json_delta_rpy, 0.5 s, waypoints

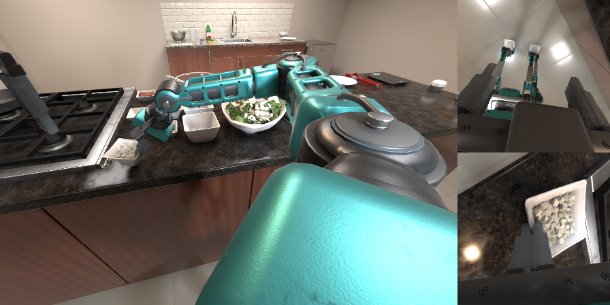R 529 -294 61, 51 29 -81, 70 40 59, 3. L 404 -72 274, 0 0 -100, 0 -100 0, 94. Camera 85 -73 394, 40 -66 -63, -85 -52 0

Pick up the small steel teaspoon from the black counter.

{"right": {"position": {"x": -48.1, "y": -14.7, "z": 0.6}, "rotation": {"roll": 0.2, "pitch": 0.3, "yaw": -9.1}, "grip": 0.00}, "left": {"position": {"x": -0.3, "y": -0.1, "z": 0.2}, "rotation": {"roll": 0.0, "pitch": -0.1, "yaw": 0.0}}}
